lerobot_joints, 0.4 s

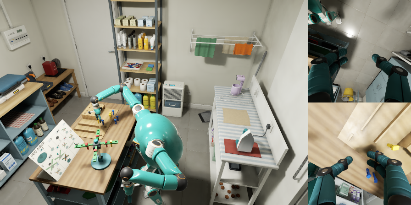R joints 104 103 -78 109 -74 89 -73, 427 -412 984, -1 0 -100, 23 -97 0, 34, tips 0 -26 145, 12 25 147, -12 25 147. L joints 133 129 -93 123 -72 104 103, 295 465 1042, 1 1 -100, 16 99 1, 59, tips 0 39 145, 12 -37 146, -12 -37 146. Torso joints 424. Base. Camera 322 1119 2201, -23 -78 -58, -96 29 -2
{"right_j1.pos": 104.4, "right_j2.pos": 103.4, "right_j3.pos": -77.8, "right_j4.pos": 109.4, "right_j5.pos": -74.1, "right_j6.pos": 88.6, "right_j7.pos": -73.1, "right_grip.pos": 27, "right_thumb_x.pos": 0.0, "right_thumb_y.pos": -25.6, "right_thumb_z.pos": 145.2, "right_index_x.pos": 11.5, "right_index_y.pos": 25.1, "right_index_z.pos": 146.6, "right_middle_x.pos": -11.5, "right_middle_y.pos": 25.2, "right_middle_z.pos": 146.5, "left_j1.pos": 133.0, "left_j2.pos": 129.2, "left_j3.pos": -92.8, "left_j4.pos": 123.1, "left_j5.pos": -71.7, "left_j6.pos": 104.1, "left_j7.pos": 103.3, "left_grip.pos": 47, "left_thumb_x.pos": 0.0, "left_thumb_y.pos": 38.9, "left_thumb_z.pos": 145.4, "left_index_x.pos": 11.5, "left_index_y.pos": -37.5, "left_index_z.pos": 146.3, "left_middle_x.pos": -11.5, "left_middle_y.pos": -37.5, "left_middle_z.pos": 146.3, "t1.pos": 424.5, "forward.pos": 0.0, "left.pos": 0.0, "turn_left.pos": 0.0}

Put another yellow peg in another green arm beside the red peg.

{"right_j1.pos": 97.4, "right_j2.pos": 104.4, "right_j3.pos": -79.7, "right_j4.pos": 95.1, "right_j5.pos": -75.0, "right_j6.pos": 84.4, "right_j7.pos": -93.1, "right_grip.pos": 27, "right_thumb_x.pos": 0.0, "right_thumb_y.pos": -25.7, "right_thumb_z.pos": 145.1, "right_index_x.pos": 11.5, "right_index_y.pos": 25.4, "right_index_z.pos": 146.5, "right_middle_x.pos": -11.5, "right_middle_y.pos": 25.7, "right_middle_z.pos": 146.6, "left_j1.pos": 133.0, "left_j2.pos": 129.1, "left_j3.pos": -92.8, "left_j4.pos": 123.1, "left_j5.pos": -71.7, "left_j6.pos": 104.1, "left_j7.pos": 103.3, "left_grip.pos": 47, "left_thumb_x.pos": 0.0, "left_thumb_y.pos": 39.1, "left_thumb_z.pos": 145.5, "left_index_x.pos": 11.5, "left_index_y.pos": -37.8, "left_index_z.pos": 146.3, "left_middle_x.pos": -11.5, "left_middle_y.pos": -37.8, "left_middle_z.pos": 146.3, "t1.pos": 424.5, "forward.pos": -0.1, "left.pos": 0.0, "turn_left.pos": 0.0}
